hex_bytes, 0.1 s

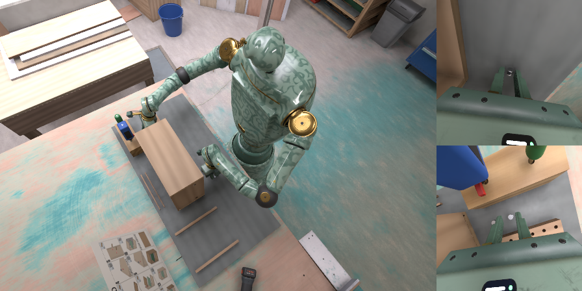R -347 1104 630, -31 94 -15, -44 0 90, 27. L 23 1149 406, 8 99 -12, 83 0 56, 21. Base. Camera 1183, 3 89 45, 100 -4 0

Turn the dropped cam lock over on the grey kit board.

800800800800800800C127EC8027FD809934800CE2800800800
